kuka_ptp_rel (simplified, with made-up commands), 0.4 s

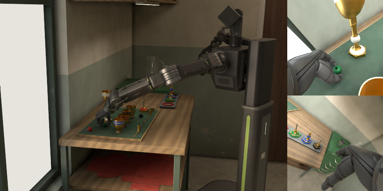R joints 142 88 -123 122 -91 70 -159, 441 -339 1030, 0 0 -100, 97 26 0, 81, tips 13 -10 103, 18 89 104, 3 90 105, -11 90 102, -24 88 86. L joints 54 84 -84 55 142 -34 -31, 448 651 785, 11 -27 -96, -93 -36 0, 16, tips 13 -20 104, 13 -59 105, 6 -37 62, -8 -33 55, -18 -33 50. Torso joints 647. Base. Camera -925 1950 1394, 63 -74 -23, -76 -65 1

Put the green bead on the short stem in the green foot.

L: GRIP(0.0)
L: SET_thumb({thumb_x 0.1, thumb_y -4.1, thumb_z -0.8})
L: SET_index({index_x -0.1, index_y 3.5, index_z -1.0})
